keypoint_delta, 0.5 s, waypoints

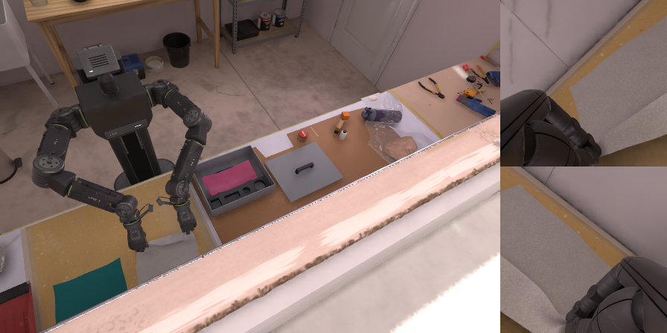R -337 1198 407, 4 100 0, 30 -1 -95, 0, tips 13 32 105, 18 40 105, 3 38 105, -10 38 102, -23 39 92. L -186 1183 473, -3 100 -2, -41 1 91, 0, tips 13 -37 104, 18 -40 105, 6 -44 107, -11 -38 103, -23 -39 92. Base. Camera 1248, 6 83 56, 100 -7 0

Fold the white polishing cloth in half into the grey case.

R506462491495500500499500502t504533483i497483491m502491495r500500500l500500500 L505463496501499501500499501t504473485i497516493m498513493r500499500l500499500 B500500500
